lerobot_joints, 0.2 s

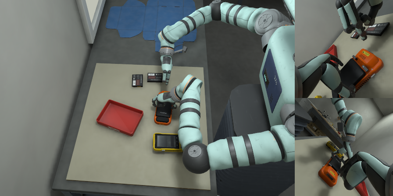R joints 46 61 -43 103 133 -58 -43, 459 -129 86, 3 38 -92, 7 92 38, 0, tips 17 37 68, 15 40 105, 5 36 62. L joints 77 28 -76 106 68 -105 123, 465 -29 42, 0 0 -100, -100 10 0, 42, tips 12 -2 99, 13 -77 100, 5 -37 62. Torso joints 242. Base. Camera 465 593 981, 7 -58 -81, -100 -7 -3
{"right_j1.pos": 46.5, "right_j2.pos": 61.3, "right_j3.pos": -43.3, "right_j4.pos": 103.5, "right_j5.pos": 133.1, "right_j6.pos": -57.9, "right_j7.pos": -43.3, "right_grip.pos": 0, "right_thumb_x.pos": 17.2, "right_thumb_y.pos": 37.1, "right_thumb_z.pos": 68.0, "right_index_x.pos": 14.8, "right_index_y.pos": 40.3, "right_index_z.pos": 104.7, "right_middle_x.pos": 5.1, "right_middle_y.pos": 36.3, "right_middle_z.pos": 62.4, "left_j1.pos": 76.8, "left_j2.pos": 27.6, "left_j3.pos": -76.1, "left_j4.pos": 106.3, "left_j5.pos": 68.0, "left_j6.pos": -105.1, "left_j7.pos": 122.8, "left_grip.pos": 52, "left_thumb_x.pos": 12.3, "left_thumb_y.pos": -2.0, "left_thumb_z.pos": 98.9, "left_index_x.pos": 12.6, "left_index_y.pos": -76.5, "left_index_z.pos": 99.6, "left_middle_x.pos": 5.1, "left_middle_y.pos": -36.6, "left_middle_z.pos": 62.0, "t1.pos": 241.7, "forward.pos": 0.0, "left.pos": 0.0, "turn_left.pos": 0.0}

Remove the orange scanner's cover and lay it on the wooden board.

{"right_j1.pos": 46.5, "right_j2.pos": 61.3, "right_j3.pos": -43.3, "right_j4.pos": 103.4, "right_j5.pos": 133.1, "right_j6.pos": -57.9, "right_j7.pos": -43.3, "right_grip.pos": 0, "right_thumb_x.pos": 17.2, "right_thumb_y.pos": 36.8, "right_thumb_z.pos": 68.3, "right_index_x.pos": 14.8, "right_index_y.pos": 40.2, "right_index_z.pos": 105.1, "right_middle_x.pos": 5.0, "right_middle_y.pos": 36.3, "right_middle_z.pos": 63.0, "left_j1.pos": 76.3, "left_j2.pos": 27.2, "left_j3.pos": -76.6, "left_j4.pos": 105.5, "left_j5.pos": 67.1, "left_j6.pos": -104.6, "left_j7.pos": 122.3, "left_grip.pos": 52, "left_thumb_x.pos": 12.3, "left_thumb_y.pos": -2.1, "left_thumb_z.pos": 98.6, "left_index_x.pos": 13.2, "left_index_y.pos": -76.3, "left_index_z.pos": 99.9, "left_middle_x.pos": 5.2, "left_middle_y.pos": -36.4, "left_middle_z.pos": 61.5, "t1.pos": 241.7, "forward.pos": 0.2, "left.pos": 0.0, "turn_left.pos": 0.0}
